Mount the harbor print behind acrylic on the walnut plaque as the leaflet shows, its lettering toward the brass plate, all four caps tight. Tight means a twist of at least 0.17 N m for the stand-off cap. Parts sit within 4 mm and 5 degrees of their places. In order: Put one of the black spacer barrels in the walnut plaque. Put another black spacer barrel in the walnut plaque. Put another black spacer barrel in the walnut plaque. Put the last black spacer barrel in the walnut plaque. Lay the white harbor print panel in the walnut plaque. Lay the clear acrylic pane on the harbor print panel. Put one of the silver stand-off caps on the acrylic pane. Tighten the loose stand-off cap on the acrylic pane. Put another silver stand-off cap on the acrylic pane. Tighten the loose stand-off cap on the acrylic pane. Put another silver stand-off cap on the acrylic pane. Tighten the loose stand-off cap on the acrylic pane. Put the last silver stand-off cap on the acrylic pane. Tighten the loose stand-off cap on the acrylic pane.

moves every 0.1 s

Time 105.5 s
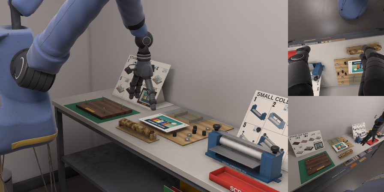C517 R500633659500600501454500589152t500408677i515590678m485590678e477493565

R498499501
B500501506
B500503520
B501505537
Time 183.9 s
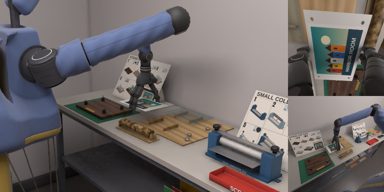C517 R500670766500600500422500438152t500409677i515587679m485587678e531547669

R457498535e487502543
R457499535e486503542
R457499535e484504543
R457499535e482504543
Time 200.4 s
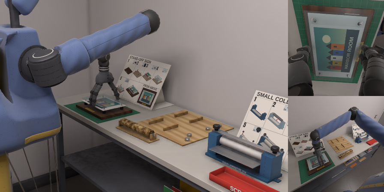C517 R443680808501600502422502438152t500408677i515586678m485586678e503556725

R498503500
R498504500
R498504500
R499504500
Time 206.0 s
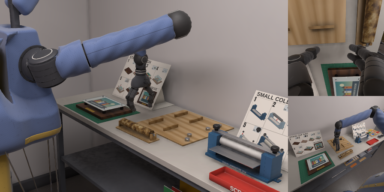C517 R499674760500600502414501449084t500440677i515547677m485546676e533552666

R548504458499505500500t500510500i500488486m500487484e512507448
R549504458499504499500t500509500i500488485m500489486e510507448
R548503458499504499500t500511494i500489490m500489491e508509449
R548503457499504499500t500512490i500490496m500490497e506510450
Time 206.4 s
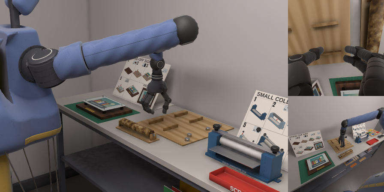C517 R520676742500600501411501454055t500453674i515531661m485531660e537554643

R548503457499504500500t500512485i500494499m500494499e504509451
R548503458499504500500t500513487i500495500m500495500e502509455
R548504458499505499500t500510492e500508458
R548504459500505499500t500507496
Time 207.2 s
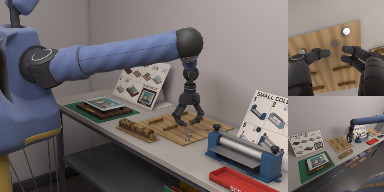C517 R558682710500600500407500464029t500474659i515525660m485524660e537562609

R508511493e501506497
R501508498
hold
hold
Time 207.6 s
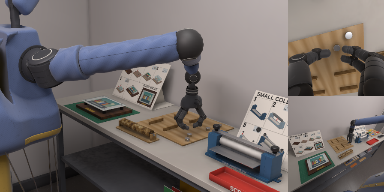C517 R559685709500600500407500464028t500474659i515525660m485524660e537563608

hold
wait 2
R498498501
hold
hold
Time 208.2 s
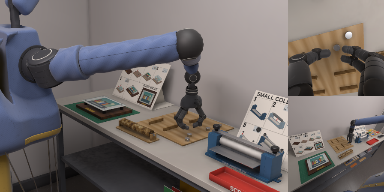C517 R559684709500600500407500464028t500474659i515525660m485524660e537563609

R499498500
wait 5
R498508500
R498517500
R498520499
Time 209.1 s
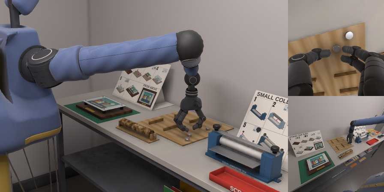C517 R559687709500600500407500464028t500474659i515525660m485524660e538565609

R499516500
R498509500
hold
hold
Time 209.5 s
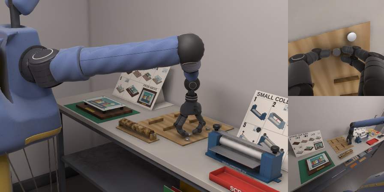C517 R559693709500600500407500464028t500474659i515525660m485524660e539568610

R499498500t500503500i500495500m500496500
Rt500504500m500495500
Ri500495500m500495500
Rt500504500i500495500m500495500
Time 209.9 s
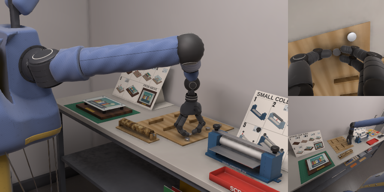C517 R559693709500600500407500464021t500477659i515520660m485520660e539568610

Ri500495500m500495500
Rt500503500i500495500m500495500
Rt500504500i500494500m500495500
Rt500504500i500494500m500495500
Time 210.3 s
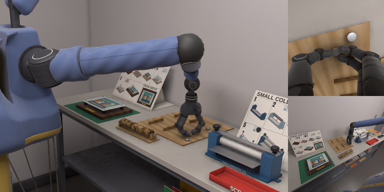C517 R559693709500600500407500464013t500480659i515516661m485515661e539568610

Rt500501499i500499499m500499499
Rt500502497i500497497m500498498
Rt500503496m500497497
hold
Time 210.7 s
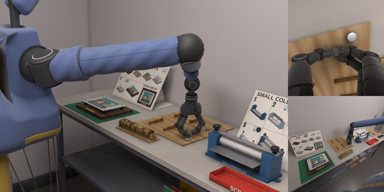C517 R559693709500600500407500464012t500480658i515515660m485515660e539568610

Rt500505498i500495498m500496498
hold
hold
R498489500
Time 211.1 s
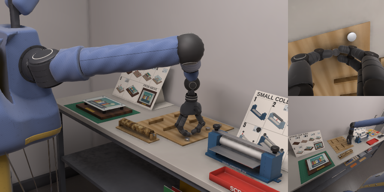C517 R559693709500600500407500464012t500480658i515515661m485515660e539568610

R496479503e498491500
R488471513500499500500e498485507
R477471524500495500500
R467479535499487500500
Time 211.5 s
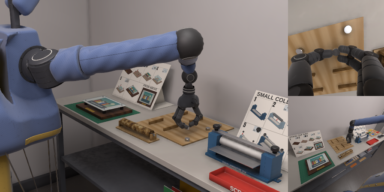C517 R554683714501600501408501461012t500480658i515515661m485515660e538562612

R461490540499479500500e503491539
R459495544500472500500e502491542
R459495544500469501500e500490544
R458495544500467501500e498490546
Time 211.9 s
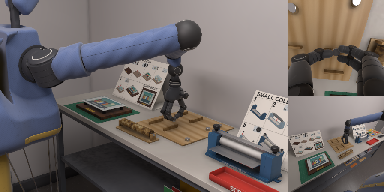C517 R540681730501600500424501435012t500480658i515515661m485515660e538557631

R458495544500467500500e497492547
R458496543501467500500e495492547
R458496544501467501500e493491547
R458495544501467501500e490491549
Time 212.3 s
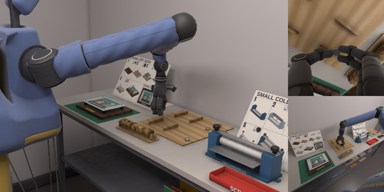C517 R521679751500600500470500405012t500480658i515515661m485515660e536552652

R458495544500467500500
R459496544500468500500
R458496544501468501500
R459496543501468501500e482493548
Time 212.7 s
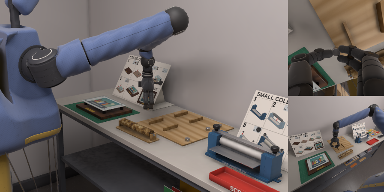C517 R503678770500600500518500402012t500480658i515515661m485515660e529548674

R459495544501467500500
R458495545501467500500
R458496544501467500500
R459496543501468500500e472494547
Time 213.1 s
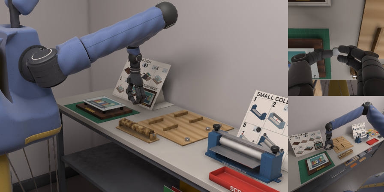C517 R486677789500600500562500422012t500480658i515515661m485515660e519544695

R459496543500468500500e468492547
R459495544500467500500i500494497e466494547
R458496544501467501500e465496545
R458496544501468501500
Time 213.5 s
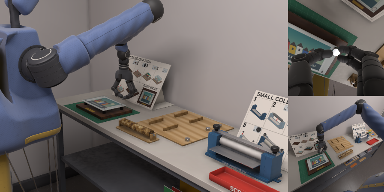C517 R469676807500600500592500460012t500480659i515515661m485515660e504540715

R458496544501467500500
R458495545501467500500
R460496543501468500500
R460496542501468500500
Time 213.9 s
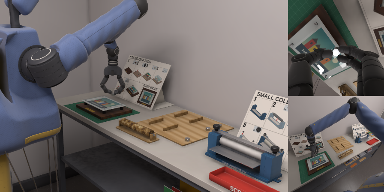C517 R451675826499600500600501507012t500480659i515515661m485515660e485538733

R462497539501470500500
R467500534501475500500
R474504527501483500500
R485509516501491500500
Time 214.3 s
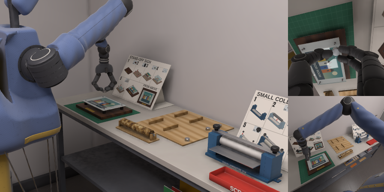C517 R439675840500600499591501541012t500480659i515515661m485515660e468538745

R493511506
R499507501
hold
hold
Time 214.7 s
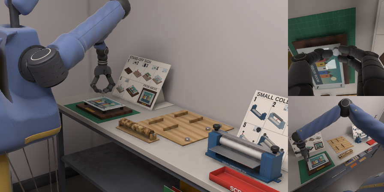C517 R436679843499600500589501545012t500480659i515515661m485515660e467541748

hold
R499499499
hold
R500499498
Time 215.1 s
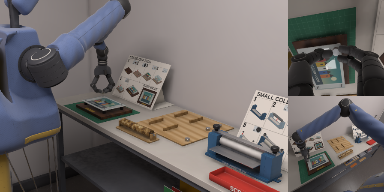C517 R436679843499600500589500545012t500480659i515515661m485515660e467541747

R500500498
hold
R500499499
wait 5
R498500499
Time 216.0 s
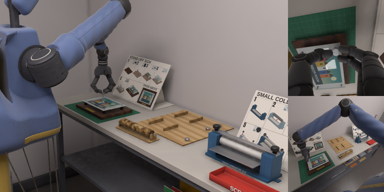C517 R436679842499600500589500545012t500480659i515515661m485515660e467541747

R497501498
R497502498
R499503499
R499503499
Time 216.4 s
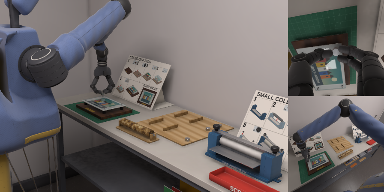C517 R436680842500600500589500545012t500480659i515515661m485515660e468542747

R499503500
R499502500
R500502499
R499503499
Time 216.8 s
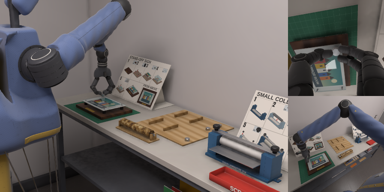C517 R436682842500600500589500545012t500480659i515515660m485515660e468543748

R499499499
hold
hold
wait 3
R499499499500504500500
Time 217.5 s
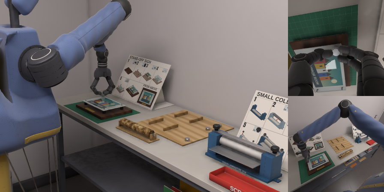C517 R436682842499600500589500545012t500480659i515515660m485515660e468543748

R499499499500522500500t500504499i500494496m500497499
R499500499500542500500t500505498i500493496m500496499
R499500499500553500500t500506497m500495498
R498500499500555500500
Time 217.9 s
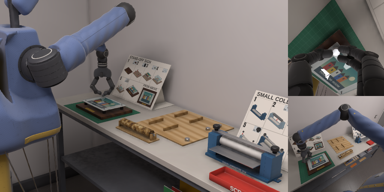C517 R436682842499600500599501485012t500480659i515515660m485515660e473549747

R498500499500554500500
R498500499500553499500
R498500500500553499500
R498500500500553500500
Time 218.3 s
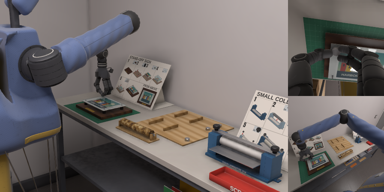C517 R436682842500600501559500419012t500480659i515515660m485515660e479559747

R498500500500553500500
R498500500500552500500
R498500500500552500500
R498500500500552500500e503519502
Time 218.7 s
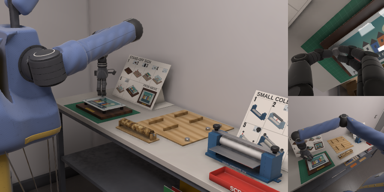C517 R436682842500600501486501401012t500480659i515515660m485515660e483569747

R498500500500551500500
R498500500500550500500
R499500500499549500500
R499500500499550500500
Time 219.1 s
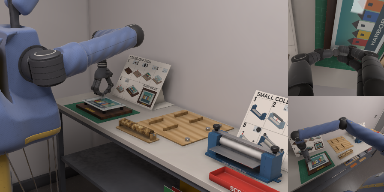C517 R436682842500600500423500436012t500480659i515515660m485515660e484576747

R498500500500550499500
R498500500500548499500
R499500500500548500500e499510502
R499500500500548500500e499503501
